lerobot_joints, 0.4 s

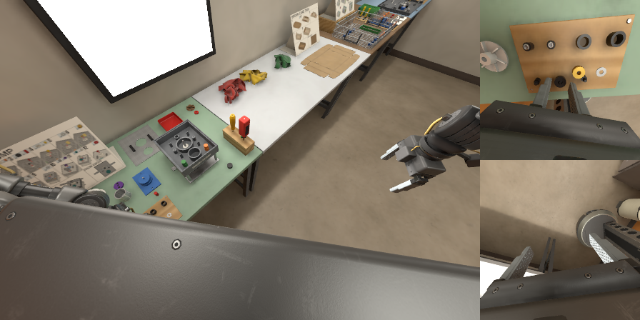R joints 115 64 -122 118 -77 5 -125, 419 -440 1128, 0 0 -100, -100 6 0, 110. L joints 47 73 -121 128 -25 -47 -26, 156 402 867, 0 0 -100, 59 -81 0, 34. Torso joints 911. Base. Camera 117 10 1592, 51 8 -86, 15 -99 0
{"right_j1.pos": 115.4, "right_j2.pos": 64.4, "right_j3.pos": -122.1, "right_j4.pos": 118.4, "right_j5.pos": -77.3, "right_j6.pos": 5.3, "right_j7.pos": -124.8, "right_grip.pos": 100, "left_j1.pos": 47.2, "left_j2.pos": 73.5, "left_j3.pos": -121.4, "left_j4.pos": 128.0, "left_j5.pos": -24.8, "left_j6.pos": -46.8, "left_j7.pos": -26.3, "left_grip.pos": 31, "t1.pos": 911.2, "forward.pos": 0.0, "left.pos": 0.0, "turn_left.pos": 0.0}

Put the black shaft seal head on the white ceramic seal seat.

{"right_j1.pos": 115.4, "right_j2.pos": 64.5, "right_j3.pos": -122.1, "right_j4.pos": 118.4, "right_j5.pos": -77.3, "right_j6.pos": 5.3, "right_j7.pos": -124.9, "right_grip.pos": 100, "left_j1.pos": 45.1, "left_j2.pos": 71.8, "left_j3.pos": -121.2, "left_j4.pos": 125.1, "left_j5.pos": -21.7, "left_j6.pos": -46.1, "left_j7.pos": -28.2, "left_grip.pos": 31, "t1.pos": 911.3, "forward.pos": 0.0, "left.pos": 0.0, "turn_left.pos": 0.0}
